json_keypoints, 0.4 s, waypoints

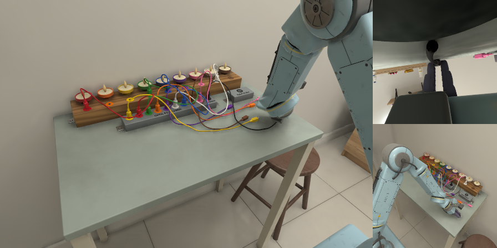R 522 -188 807, 33 -69 -65, 90 44 -1, 11. Base. Camera 91 419 1244, 71 -38 -60, -45 -89 2
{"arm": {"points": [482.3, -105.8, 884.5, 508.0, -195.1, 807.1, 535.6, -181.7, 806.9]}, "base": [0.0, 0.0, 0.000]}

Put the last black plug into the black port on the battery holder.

{"arm": {"points": [496.2, -119.3, 960.4, 519.6, -188.9, 865.0, 538.9, -185.0, 869.0]}, "base": [-0.1, 0.0, 0.000]}
